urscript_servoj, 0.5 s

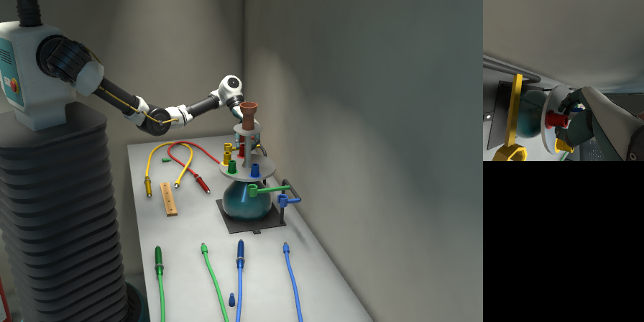R joints 41 8 58 -43 -105 44, 488 -421 223, -52 -17 -84, 33 -94 -1, 25, tips 13 26 123, 24 67 125, 6 65 125, -10 42 56, -22 41 51. Torso joints 432. Base. Camera -597 -1494 922, 63 63 -44, 71 -70 1
servoj([0.7124, 0.1329, 1.0118, -0.7452, -1.8380, 0.7765])
rq_move(188)
set_thumb([0.013, 0.026, 0.123])
set_index([0.024, 0.067, 0.125])
set_middle([0.006, 0.065, 0.125])
set_ring([-0.010, 0.042, 0.056])
set_little([-0.022, 0.041, 0.051])
set_torso([0.432])
set_base([0.000, 0.000, 0.0000])

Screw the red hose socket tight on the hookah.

servoj([0.3093, 0.2118, 1.6879, -0.4273, -1.4486, 0.0114])
rq_move(184)
set_thumb([0.014, 0.025, 0.124])
set_middle([0.006, 0.068, 0.125])
set_ring([-0.010, 0.041, 0.059])
set_little([-0.021, 0.038, 0.054])
set_base([0.000, 0.000, -0.0006])
